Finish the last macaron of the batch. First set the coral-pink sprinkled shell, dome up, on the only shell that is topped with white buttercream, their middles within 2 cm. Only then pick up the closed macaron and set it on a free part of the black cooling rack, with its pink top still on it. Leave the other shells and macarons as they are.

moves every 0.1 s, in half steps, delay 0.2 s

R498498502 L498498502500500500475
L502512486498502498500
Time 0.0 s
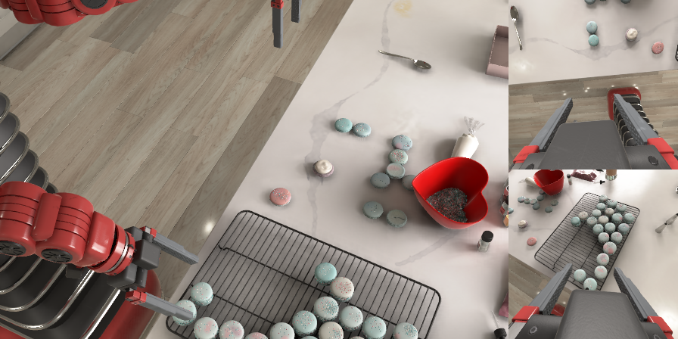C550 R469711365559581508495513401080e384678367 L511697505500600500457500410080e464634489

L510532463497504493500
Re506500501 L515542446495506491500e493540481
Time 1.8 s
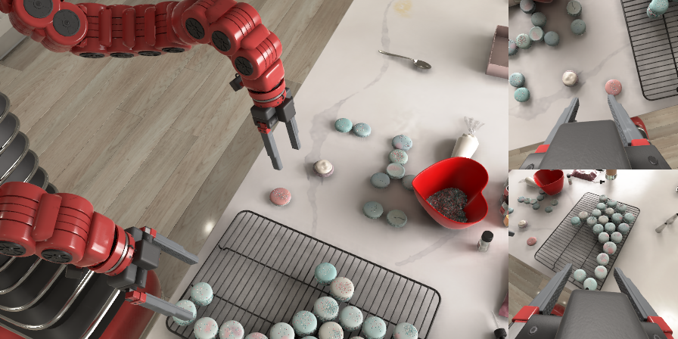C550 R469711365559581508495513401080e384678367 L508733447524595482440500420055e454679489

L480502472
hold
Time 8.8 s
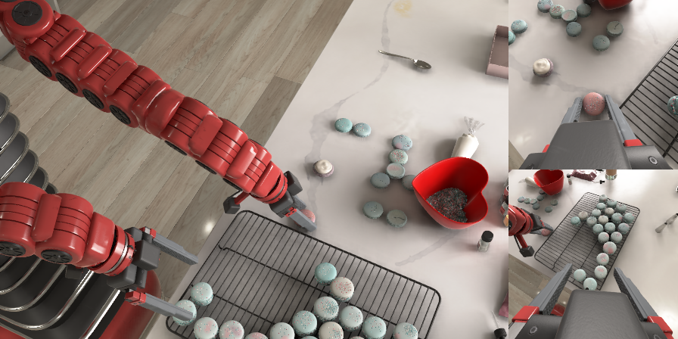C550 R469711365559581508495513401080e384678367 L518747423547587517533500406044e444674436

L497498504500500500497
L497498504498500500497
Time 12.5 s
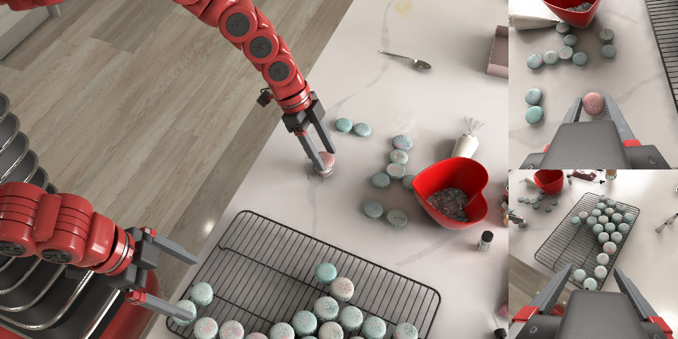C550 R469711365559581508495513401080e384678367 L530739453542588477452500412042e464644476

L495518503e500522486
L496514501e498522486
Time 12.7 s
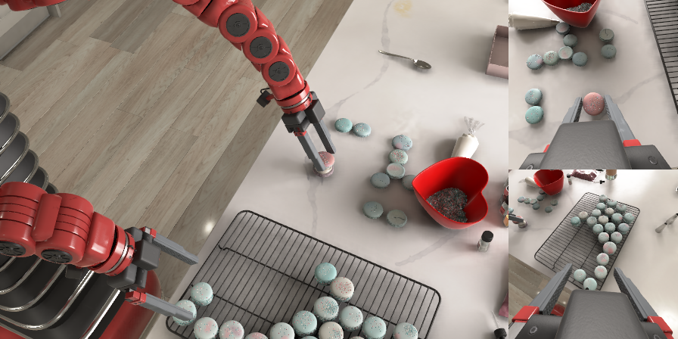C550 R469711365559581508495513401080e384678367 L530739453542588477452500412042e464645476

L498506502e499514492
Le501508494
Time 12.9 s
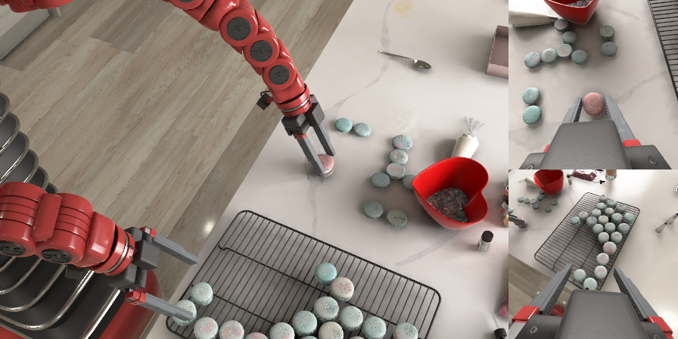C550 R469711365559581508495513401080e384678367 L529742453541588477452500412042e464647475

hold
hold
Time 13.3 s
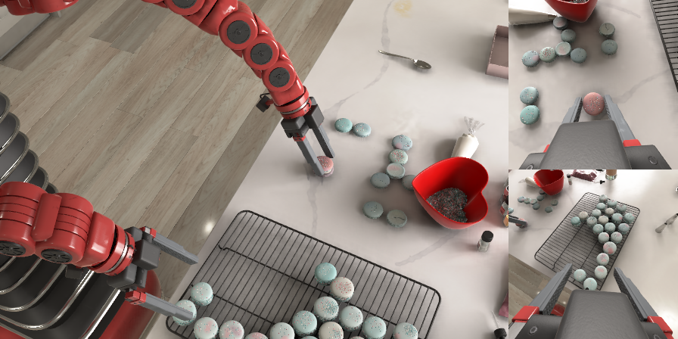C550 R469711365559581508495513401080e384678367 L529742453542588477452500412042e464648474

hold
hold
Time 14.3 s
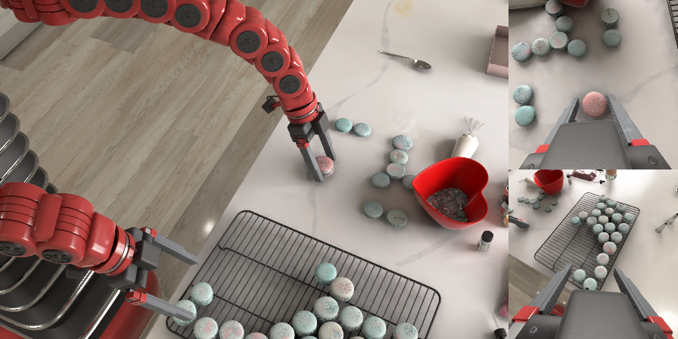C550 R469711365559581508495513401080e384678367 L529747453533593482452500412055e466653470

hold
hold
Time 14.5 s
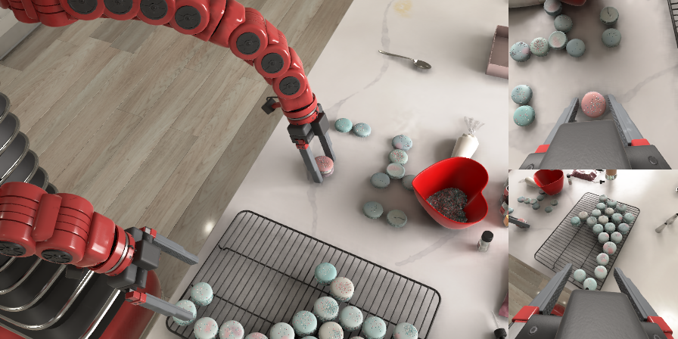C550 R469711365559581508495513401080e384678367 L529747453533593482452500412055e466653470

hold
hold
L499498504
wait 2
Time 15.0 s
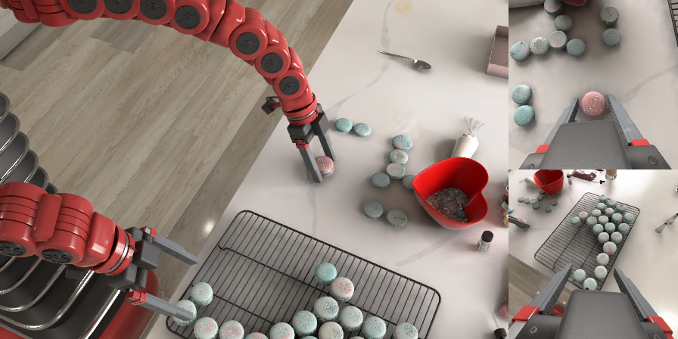C550 R469711365559581508495513401080e384678367 L529747453533593482452500412055e466653470

L500496502
hold
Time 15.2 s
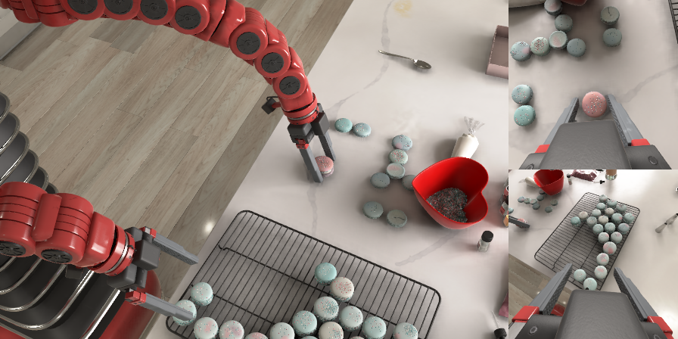C550 R469711365559581508495513401080e384678367 L530747453533593482452500412055e466653470

hold
L498498502500500500497
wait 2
L498496502500500500497
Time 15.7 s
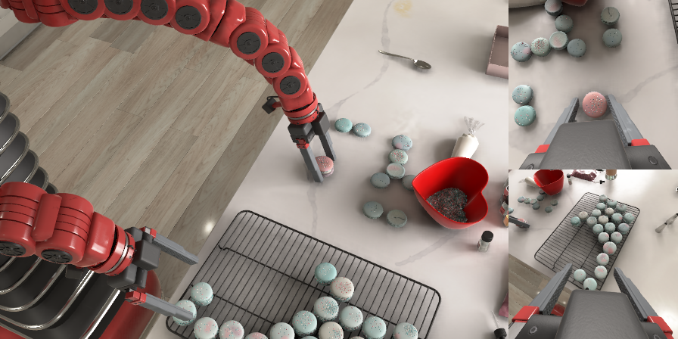C550 R469711365559581508495513401080e384678367 L530747453533593482452500412055e466653470

L498496502500500500497
hold
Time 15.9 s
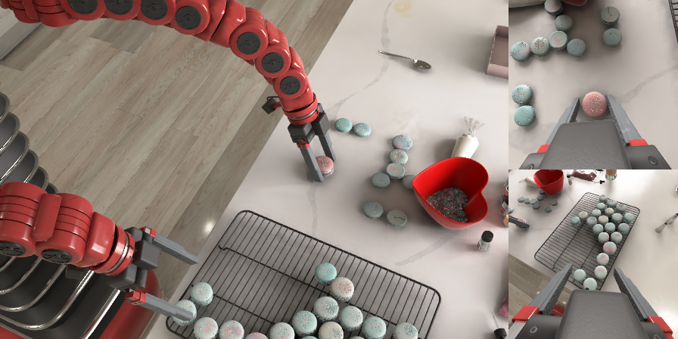C550 R469711365559581508495513401080e384678367 L530747453533593482452500412052e466653470

L498498502500500500497
hold
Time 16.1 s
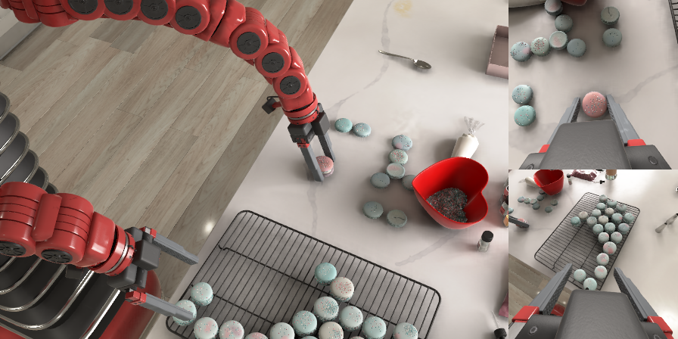C550 R469711365559581508495513401080e384678367 L530747453533593482452500412049e466653470

L500498502500500500497
hold
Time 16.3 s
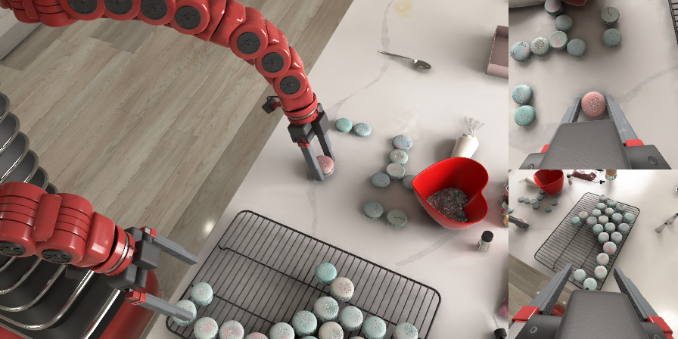C550 R469711365559581508495513401080e384678367 L530747453533593482452500412046e466653470

L500496502500500500497
L498496502
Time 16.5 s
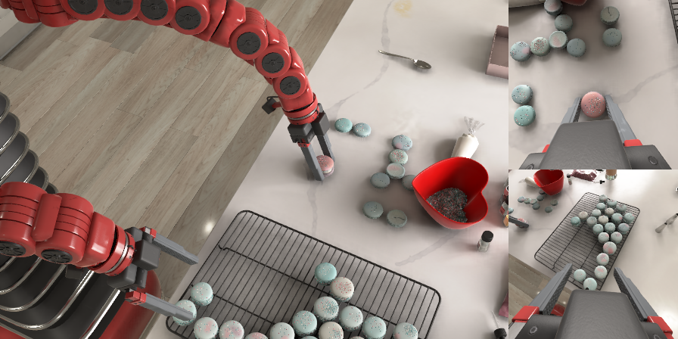C550 R469711365559581508495513401080e384678367 L530747453533593482452500412044e466653470

L498494502500500500497
L494478497500500500497
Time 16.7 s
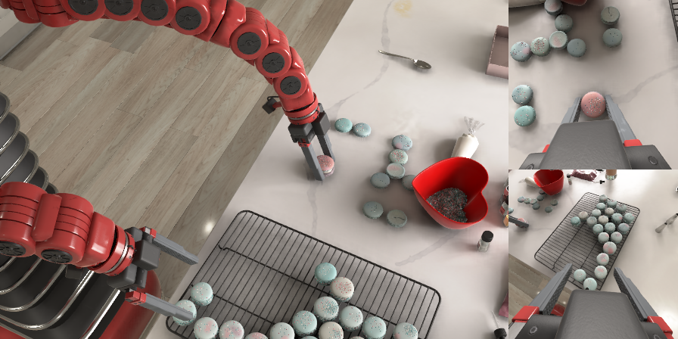C550 R469711365559581508495513401080e384678367 L530747453533593482452500412043e467653470

L492460488500500500497
L478448464
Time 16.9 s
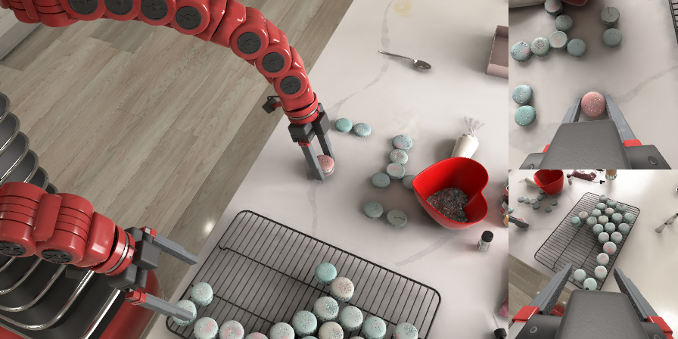C550 R469711365559581508495513401080e384678367 L530746453533593482452500412043e466653470

L464450437500500500497
L451462417500500500500
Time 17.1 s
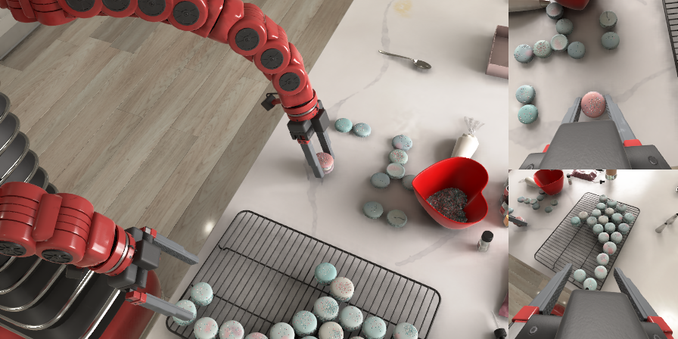C550 R469711365559581508495513401080e384678367 L529743452533593482452500412043e466651469

L447474404
L444484397e448504422
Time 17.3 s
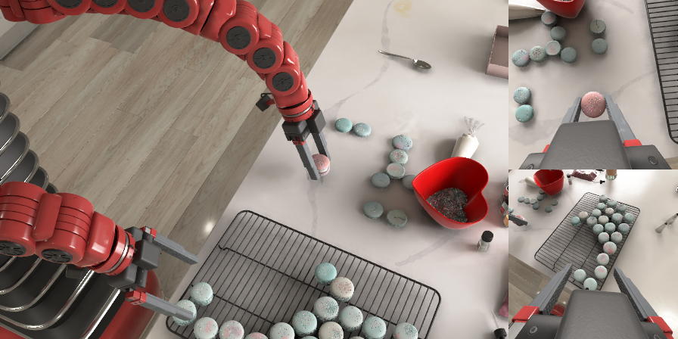C550 R469711365559581508495513401080e384678367 L525739446533593482452500412043e463647466

L442490395e442508421
L440494395e448512422
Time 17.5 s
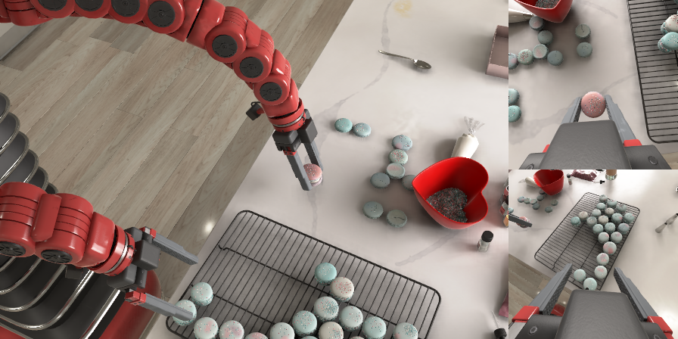C550 R469711365559581508495513401080e384678367 L521737437533593482452500412043e458646461

L438498396e449510427
L441502401e455516430
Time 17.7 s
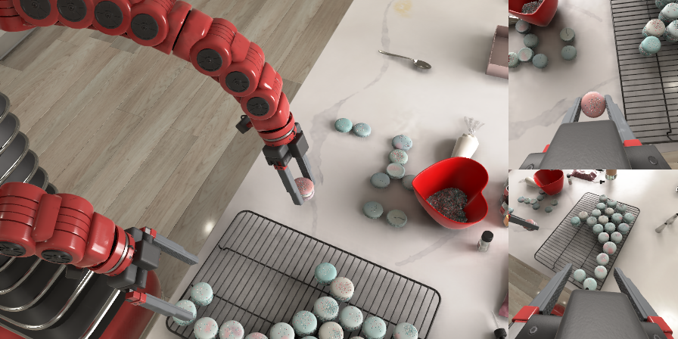C550 R469711365559581508495513401080e384678367 L516736427533593482452500412043e453646454

L446506410
L458512426
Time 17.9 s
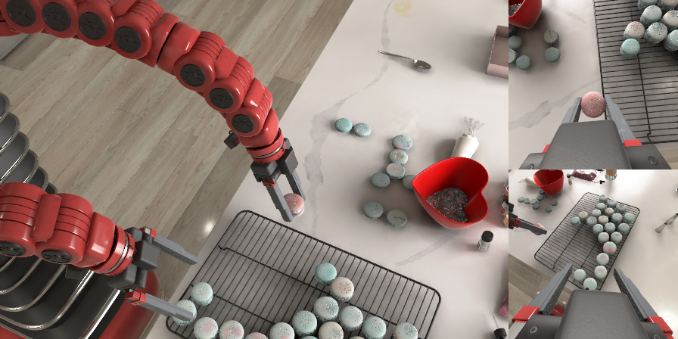C550 R469711365559581508495513401080e384678367 L511736418533593482452500412043e448647447

L468514446
R499496504 L481510468
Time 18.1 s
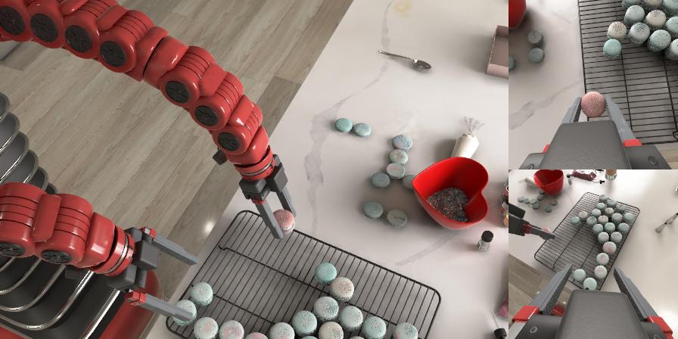C550 R468711365559581508495513401080e384678367 L506737410533593482452500413043e444649441

hold
hold
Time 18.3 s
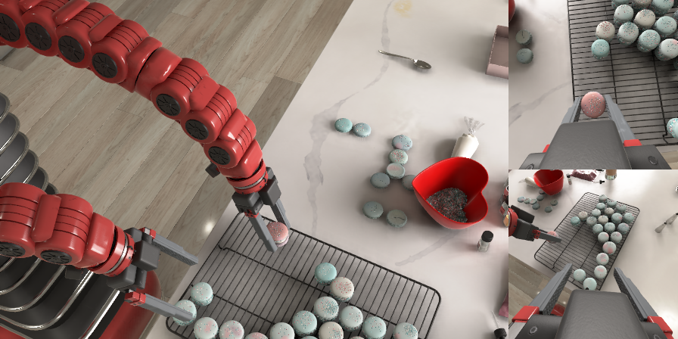C550 R468711365559581508495513401080e384678367 L503739404533593482452500412043e441651436

L497498504
hold
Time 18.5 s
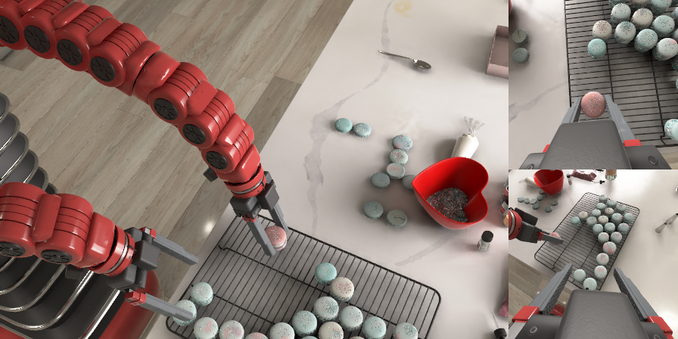C550 R469711365559581508495513401080e384678367 L503739404533593482452500412043e441651436

hold
L499506504
L499512504
L499516504
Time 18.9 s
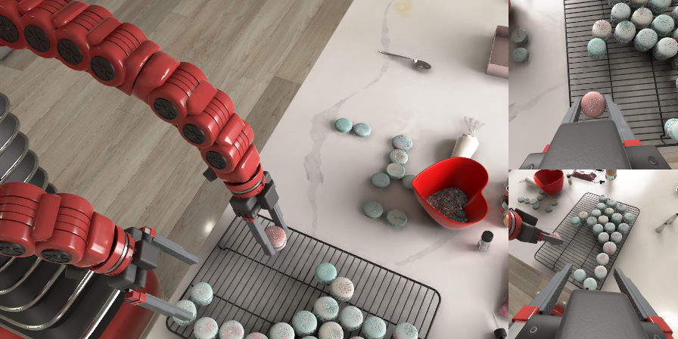C550 R469711365559581508495513401080e384678367 L503739404533593482452500412043e441651436

L500514502
L499508504498500498500
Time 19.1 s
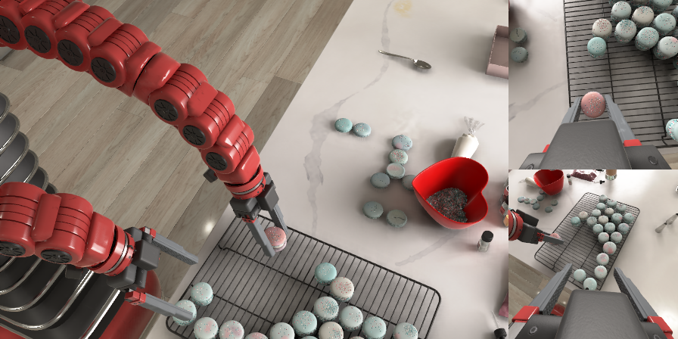C550 R469711365559581508495513401080e384678367 L503741404533593482452500413043e441652436

hold
hold
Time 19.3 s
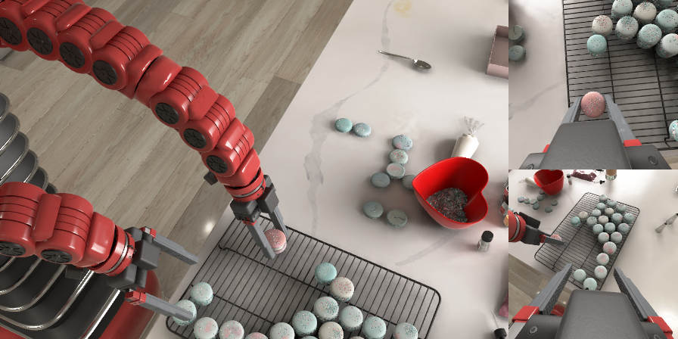C550 R469711365559581508495513401080e384678367 L503742404532593482452500413043e442653436

L500498502
hold
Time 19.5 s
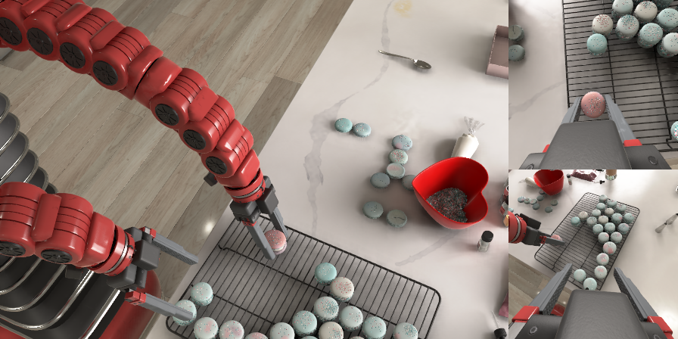C550 R468711365559581508495513401080e384678367 L503743404533592482451500413043e441653436

L500498502500500500537
hold
hold
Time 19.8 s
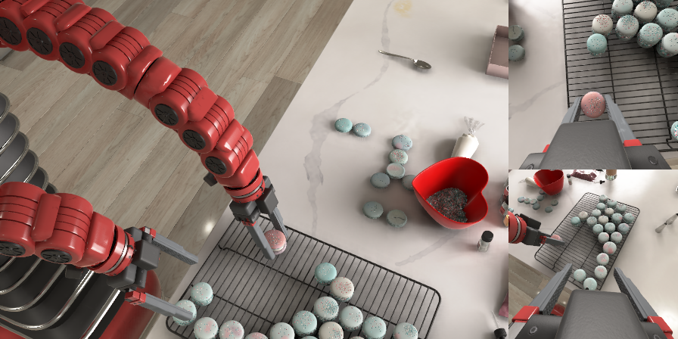C550 R469711365559581508495513401080e384678367 L503743404533592482451500413043e441653436

hold
hold
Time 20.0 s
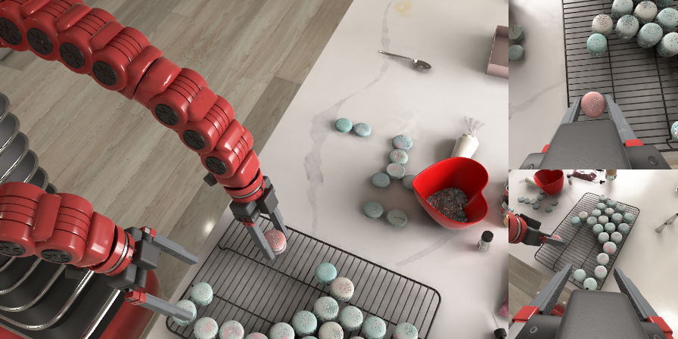C550 R469711365559581508495513401080e384678367 L503743404533593482451500413053e441653436

hold
hold
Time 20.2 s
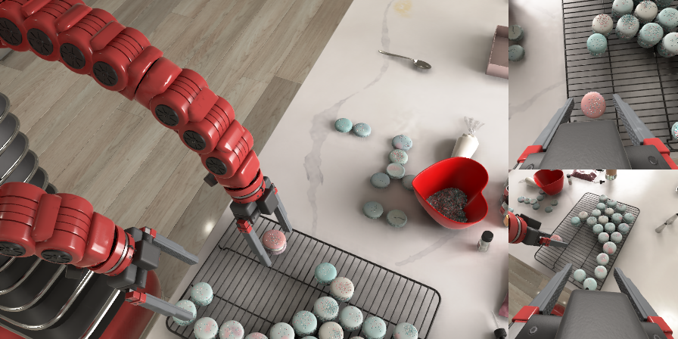C550 R469711365559581508495513401080e384678367 L503743404533593482451500413080e441653436

Le498516498
Re503498505 L499498504e492526499
Le486536500
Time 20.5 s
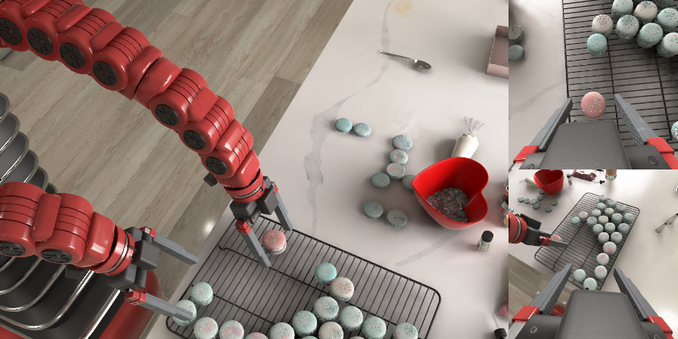C550 R469711365559581508495513401080e384678367 L503743404533593482451500413080e441654436

Le484542501
L500496502
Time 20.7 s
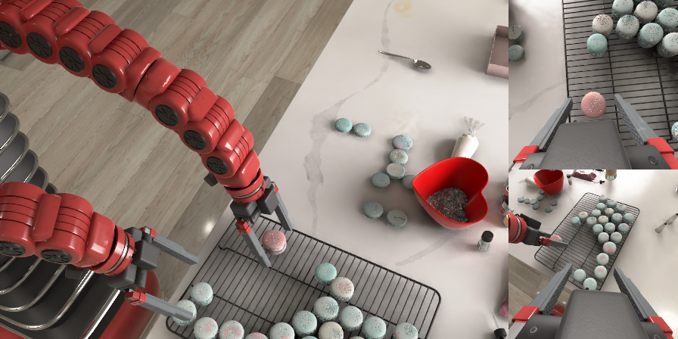C550 R469711365559581508495513401080e384677367 L503743404533592482451500413080e440655436

Le491544507
Le492548513
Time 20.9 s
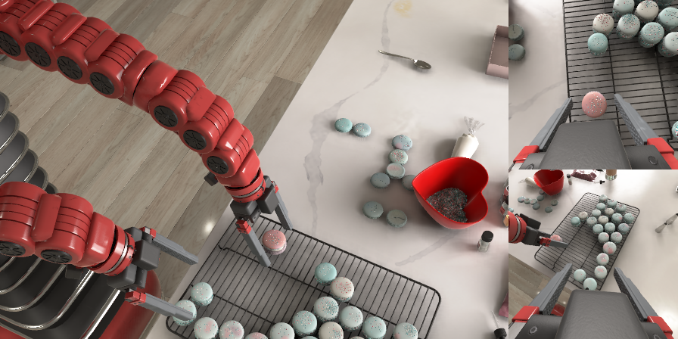C550 R469711365559581508495513401080e384677367 L503743404533593482451500413080e438659436

Le493554515
Le501550518
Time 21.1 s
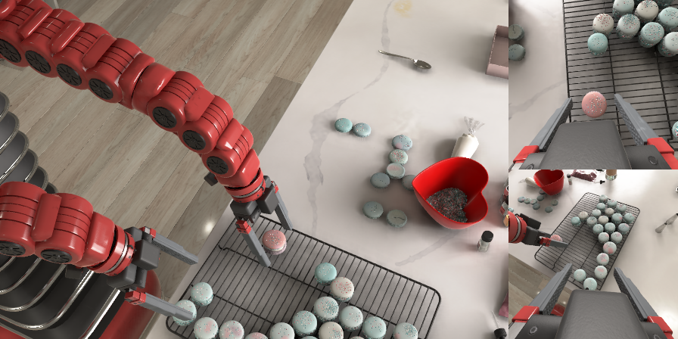C550 R469711365559581508495513401080e384677367 L503743404533593482452500413080e438661436

L497498504e505544521
Le508542526
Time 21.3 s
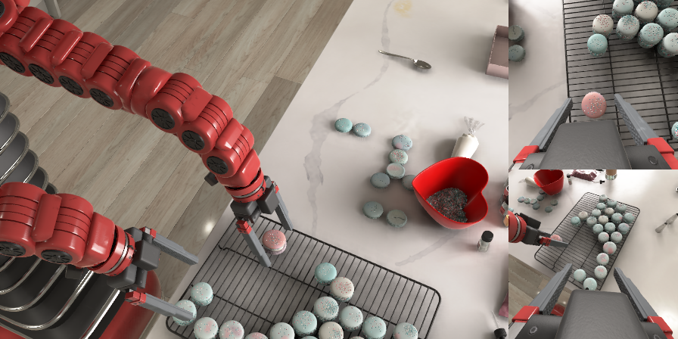C550 R469711365559581508495513401080e384678367 L503742404533592482451500413080e437665438

Le516542525
L499492504e518536527
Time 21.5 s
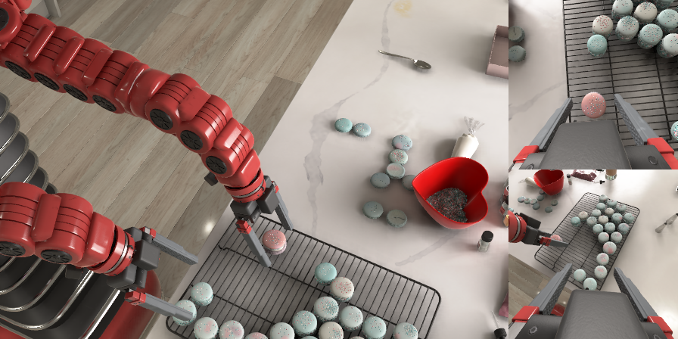C550 R469711365559581508495513401080e384678367 L503742404533593482451500413080e437669440

L493472505e513520529
L489444506e508496524
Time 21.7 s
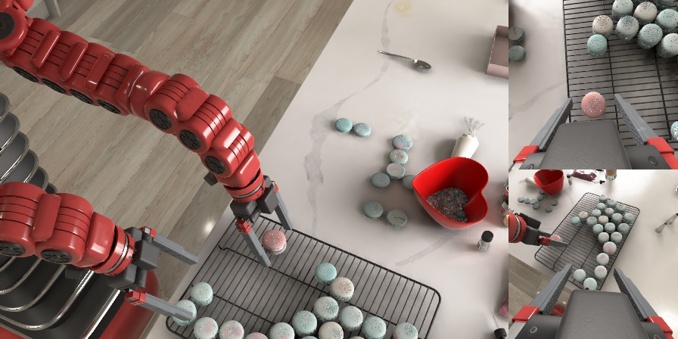C550 R468711365559581508495513401080e384678367 L503742404534592482452501413080e437673442

L484414512e510478528
L480398513e517472531
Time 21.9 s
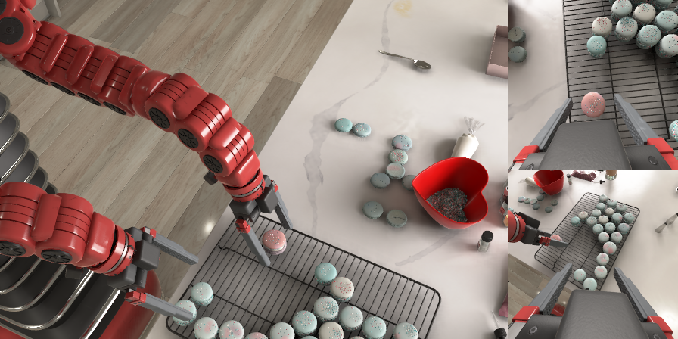C550 R469711365559581508495513401080e384678367 L503741404533592482451501413080e438676445

L477394518e529474533
L477408518e526474527
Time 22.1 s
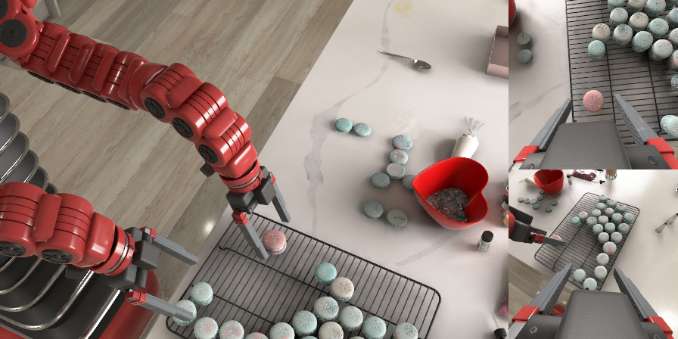C550 R469711365559581508495513401080e384678367 L501734404534592482451500413080e439674448

L488442514
L495474507
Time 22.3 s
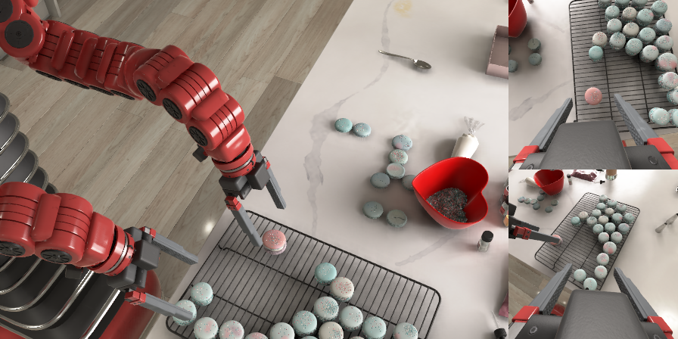C550 R468711365559581508495513401080e384678367 L499725406534592482451501413080e441672452

hold
hold
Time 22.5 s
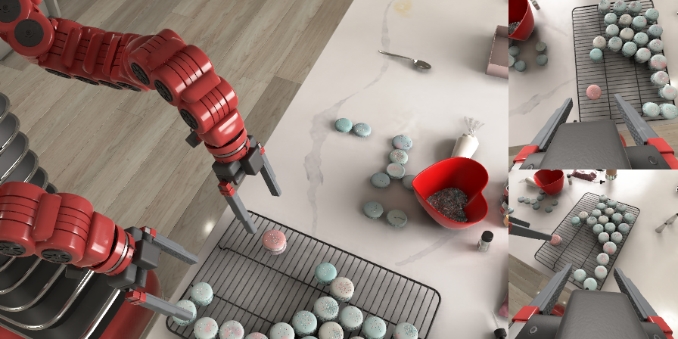C550 R469711365559581508495513401080e384678367 L497718407534592482451501413080e442670454

hold
hold
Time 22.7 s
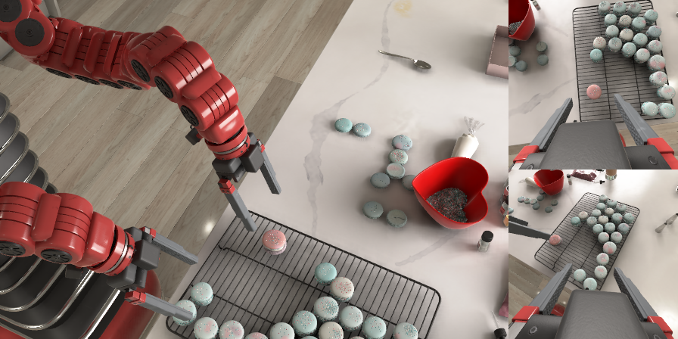C550 R469711365559581508495513401080e384678367 L497718407534592482451500413080e443670454

hold
hold
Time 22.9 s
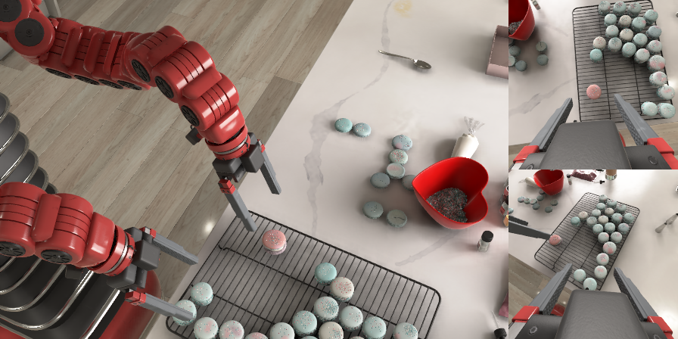C550 R469711365559581508495513401080e384678367 L497718407533593482451500413080e443670454

hold
hold
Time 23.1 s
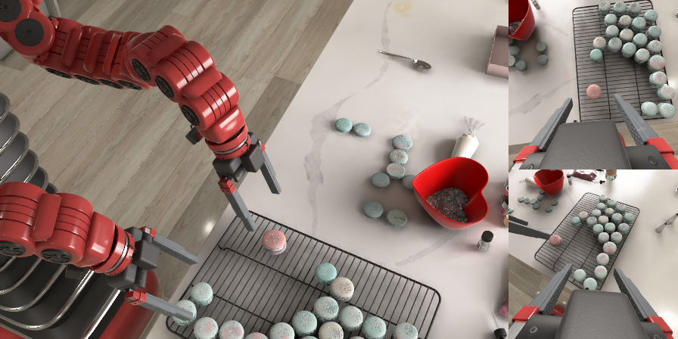C550 R469711365559581508495513401080e384678367 L498718407533593482451500413080e443670454

hold
hold
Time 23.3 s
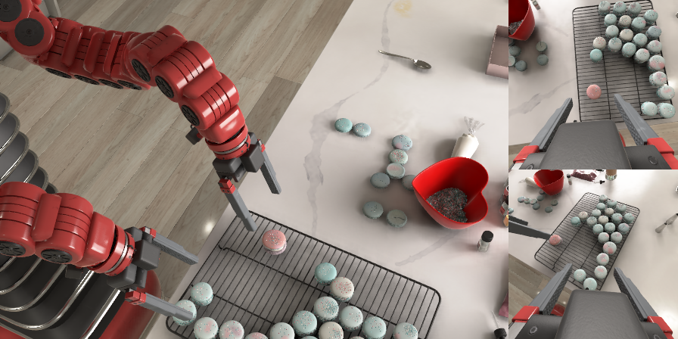C550 R469711365559581508495513401080e384678367 L498718407533593482451500413080e443670454

hold
hold
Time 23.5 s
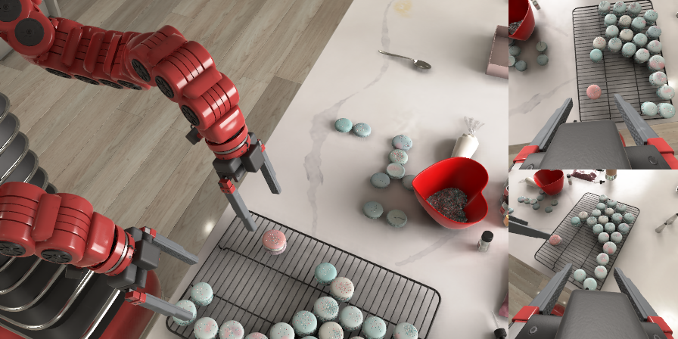C550 R469711365559581508495513401080e384678367 L498718407533593482451500413080e443670454

done
